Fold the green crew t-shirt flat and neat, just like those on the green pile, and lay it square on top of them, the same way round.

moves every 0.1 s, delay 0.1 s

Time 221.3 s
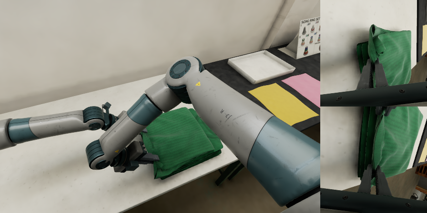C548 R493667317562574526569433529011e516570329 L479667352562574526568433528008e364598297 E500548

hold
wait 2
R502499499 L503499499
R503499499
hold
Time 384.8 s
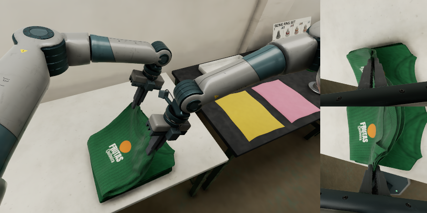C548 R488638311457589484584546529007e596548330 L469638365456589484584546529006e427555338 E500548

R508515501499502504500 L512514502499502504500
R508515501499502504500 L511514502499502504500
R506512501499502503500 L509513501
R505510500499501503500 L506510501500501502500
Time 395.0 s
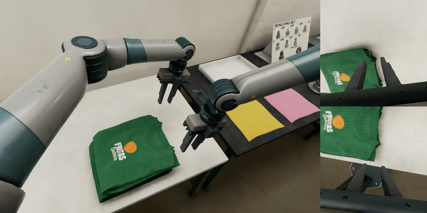C548 R523643317475597491591526532040e615540318 L502643378476597491591526532040e448560337 E500548

hold
hold
hold
hold
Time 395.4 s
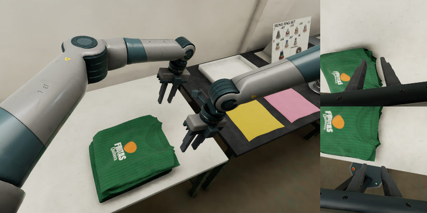C548 R523643317475597491591526532040e615540318 L502642378476597491591526532040e448560337 E500548

hold
hold
hold
hold
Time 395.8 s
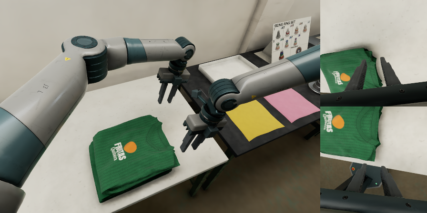C548 R523643317475597491591526532040e615540318 L502642378476597491591526532040e448560337 E500548

done
